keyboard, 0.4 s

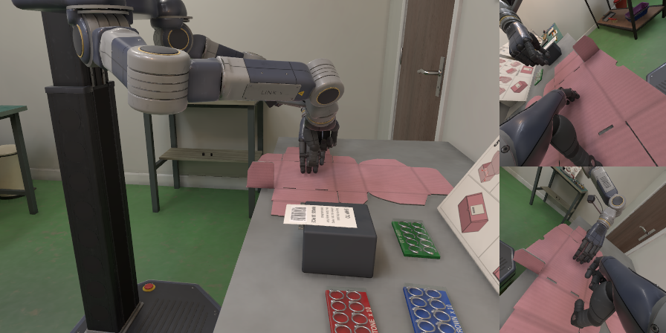R 143 277 861, 2 100 9, 19 -9 98, 28, tips 16 17 107, 16 77 107, 6 43 74, -10 41 66, -22 39 60. L 159 351 1071, 1 100 0, 15 0 99, 96, tips 15 23 116, 21 -117 117, 5 -118 115, -12 -119 114, -28 -116 94. Base. Camera 1158, 0 32 95, 100 1 0

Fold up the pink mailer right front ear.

R> d72 f33 s41 z2 index -1 2 0 L> thumb -1 1 0 index 0 -1 -1
